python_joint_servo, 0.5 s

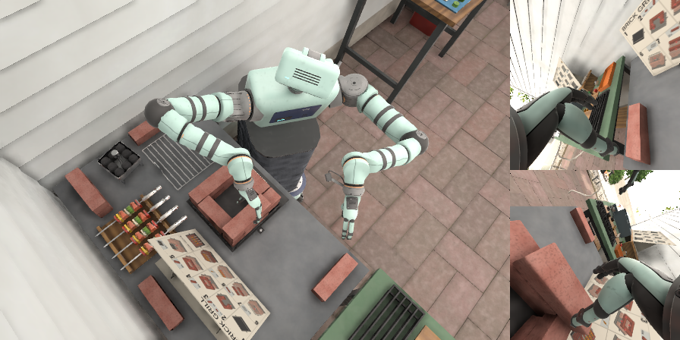R joints -11 124 39 132 95 -60 52, 476 -267 195, 17 -29 -94, 87 50 1, 77, tips 12 -4 104, 20 85 106, 6 84 106. L joints 103 49 -58 107 76 -96 88, 611 24 255, 35 0 -94, -88 33 -33, 72, tips 13 3 105, 20 -82 105, 6 -82 105. Torso joints 130. Base. Camera 812 -387 1295, -40 15 -91, 23 97 6
right.servo_j([-0.189, 2.159, 0.678, 2.297, 1.663, -1.048, 0.902])
right.gripper.move(0.077)
right.move_thumb(0.012, -0.004, 0.104)
right.move_index(0.020, 0.085, 0.106)
right.move_middle(0.006, 0.084, 0.106)
left.servo_j([1.800, 0.851, -1.019, 1.860, 1.335, -1.670, 1.529])
left.gripper.move(0.072)
left.move_thumb(0.013, 0.003, 0.105)
left.move_index(0.020, -0.082, 0.105)
left.move_middle(0.006, -0.082, 0.105)
torso.move(0.130)
base.move(0.000, 0.000, 0.000)

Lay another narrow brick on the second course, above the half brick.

right.servo_j([-0.123, 2.157, 0.699, 2.261, 1.789, -1.109, 0.847])
right.gripper.move(0.073)
right.move_thumb(0.013, -0.003, 0.104)
right.move_index(0.020, 0.081, 0.105)
right.move_middle(0.006, 0.082, 0.105)
left.servo_j([1.684, 0.623, -1.080, 1.458, 1.186, -1.643, 1.895])
left.move_thumb(0.012, 0.003, 0.105)
left.move_middle(0.006, -0.081, 0.105)
